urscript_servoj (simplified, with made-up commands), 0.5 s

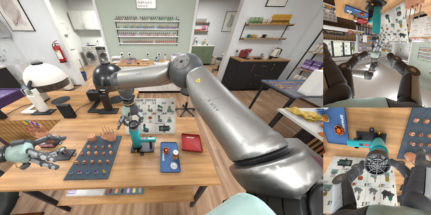R joints 114 3 -128 66 -66 36 76, 642 -65 252, 0 0 -100, 23 97 0, 51, tips 0 -35 144, 23 89 140, 0 34 146, -23 89 140. L joints 82 69 -91 86 -32 56 -38, 592 268 301, 16 -93 -34, 99 17 1, 43, tips 0 32 145, 23 -103 129, 0 -29 147, -23 -103 129. Torso joints 767. Base. Head -24 36. Camera 136 -32 729, 74 -32 -59, -40 -92 0
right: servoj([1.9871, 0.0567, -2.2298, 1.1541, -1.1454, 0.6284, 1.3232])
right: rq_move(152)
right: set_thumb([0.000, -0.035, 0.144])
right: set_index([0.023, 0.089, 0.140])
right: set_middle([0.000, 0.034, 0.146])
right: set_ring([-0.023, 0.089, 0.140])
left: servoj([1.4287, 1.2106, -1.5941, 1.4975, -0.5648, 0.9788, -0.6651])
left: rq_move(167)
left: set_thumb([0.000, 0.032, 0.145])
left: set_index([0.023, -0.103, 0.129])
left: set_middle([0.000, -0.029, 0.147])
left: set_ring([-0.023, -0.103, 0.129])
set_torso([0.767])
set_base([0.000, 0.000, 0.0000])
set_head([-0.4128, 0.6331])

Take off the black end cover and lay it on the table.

right: servoj([2.0382, 0.2900, -2.2535, 1.3005, -1.1757, 0.5746, 1.2339])
right: rq_move(181)
right: set_thumb([0.000, 0.012, 0.121])
right: set_index([0.023, 0.080, 0.144])
right: set_middle([0.000, -0.031, 0.101])
right: set_ring([-0.023, 0.080, 0.144])
left: servoj([1.4298, 1.2099, -1.5943, 1.4958, -0.5660, 0.9797, -0.6649])
left: set_thumb([0.000, 0.032, 0.144])
left: set_index([0.023, -0.103, 0.128])
left: set_middle([0.000, -0.030, 0.147])
left: set_ring([-0.023, -0.103, 0.128])
set_base([0.000, 0.000, -0.0001])
set_head([-0.4101, 0.6331])
